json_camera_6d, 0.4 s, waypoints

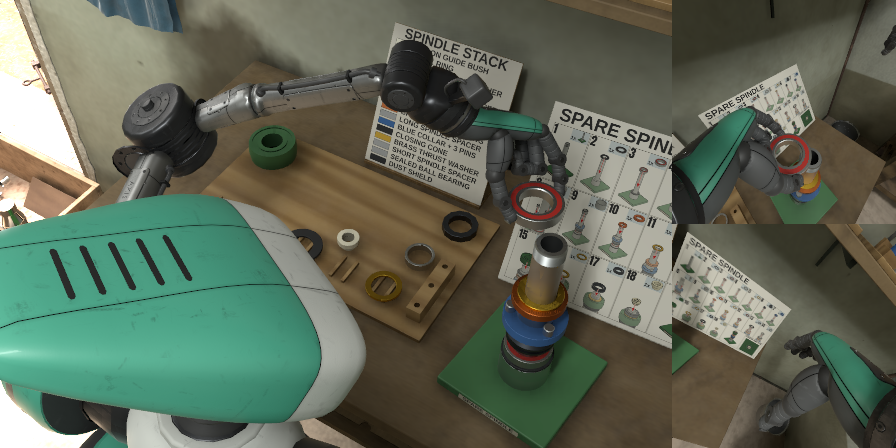R 462 86 761, 6 66 75, 59 -63 50, 96, tips 15 -12 123, 21 106 124, 4 106 125, -13 107 122, -28 104 102. L 240 -31 967, 33 90 28, -86 41 -30, 40, tips 16 -8 125, 15 -83 126, 6 -45 63, -10 -43 56, -22 -41 51. Base. Camera 1050, -5 -67 -74
{"right": {"position": [0.462, 0.086, 0.761], "rotation": [-0.807, -0.410, 0.424, 0.587, -0.634, 0.504], "gripper": 0.096, "thumb": [0.015, -0.012, 0.123], "index": [0.021, 0.106, 0.124], "middle": [0.004, 0.106, 0.125], "ring": [-0.013, 0.107, 0.122], "little": [-0.028, 0.104, 0.102]}, "left": {"position": [0.240, -0.031, 0.967], "rotation": [0.388, 0.138, -0.911, -0.859, 0.412, -0.303], "gripper": 0.040, "thumb": [0.016, -0.008, 0.125], "index": [0.015, -0.083, 0.126], "middle": [0.006, -0.045, 0.063], "ring": [-0.010, -0.043, 0.056], "little": [-0.022, -0.041, 0.051]}, "base": [0.000, 0.000, 0.000]}

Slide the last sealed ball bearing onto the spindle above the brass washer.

{"right": {"position": [0.461, 0.086, 0.761], "rotation": [-0.807, -0.410, 0.424, 0.587, -0.634, 0.504], "gripper": 0.096, "thumb": [0.015, -0.012, 0.123], "index": [0.021, 0.106, 0.124], "middle": [0.004, 0.106, 0.125], "ring": [-0.013, 0.107, 0.122], "little": [-0.028, 0.104, 0.102]}, "left": {"position": [0.258, 0.004, 0.951], "rotation": [0.348, 0.154, -0.925, -0.884, 0.383, -0.269], "gripper": 0.025, "thumb": [0.017, -0.031, 0.122], "index": [0.017, -0.060, 0.123], "middle": [0.006, -0.045, 0.063], "ring": [-0.010, -0.043, 0.055], "little": [-0.021, -0.040, 0.052]}, "base": [0.000, 0.000, 0.000]}
